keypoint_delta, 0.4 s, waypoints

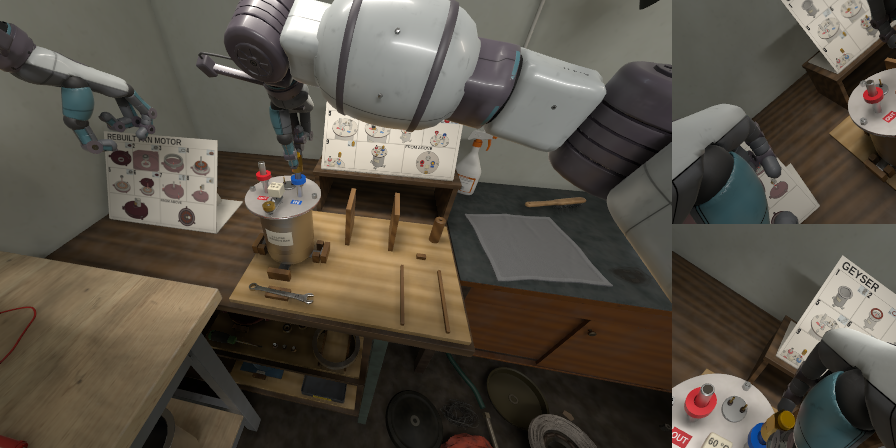R -88 242 527, 0 100 1, 21 -1 98, 8, tips 21 39 153, 24 80 155, 9 55 87. L -411 201 486, -1 100 0, -38 0 -93, 24, tips 24 -27 133, 25 -89 135, 9 -55 93. Base. Head 11 40. Camera 573, 0 64 77, 100 0 0

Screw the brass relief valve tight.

R499500500500499494502499505t497497500i503504500m500500500 L500500500498500496501500504t500500499i500500500m500500500 B500500500
